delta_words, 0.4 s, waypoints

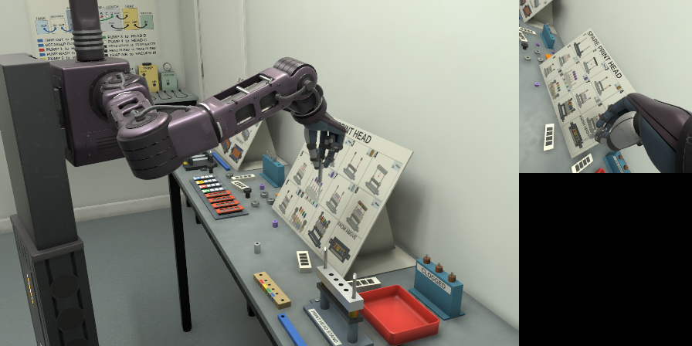R 110 304 938, 0 100 0, 68 0 73, 5, tips 12 31 104, 20 47 105, 5 49 105, -9 36 47, -18 35 43. Base. Camera 559, -1 33 95, 100 3 0

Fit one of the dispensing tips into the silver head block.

R right 18 down 22 near 157 tipnear 1 ccw 2 close 5t500510496i499496499m500493496r500500500l501499500 B500500500
